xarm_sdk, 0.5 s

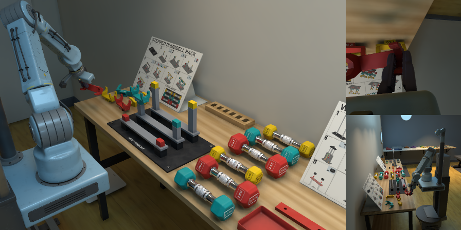R 372 481 126, 33 28 -90, -42 90 12, 11. Base. Camera -183 -962 745, 53 70 -47, 79 -61 -2
arm.set_servo_cartesian([371.9, 481.3, 126.4, 172.4, 24.7, -158.2])
arm.set_gripper_position(134)
base.move(0.0, 0.0, 0.0)

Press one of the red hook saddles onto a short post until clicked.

arm.set_servo_cartesian([383.9, 335.2, 144.9, 169.9, 5.9, -163.8])
arm.set_gripper_position(6)
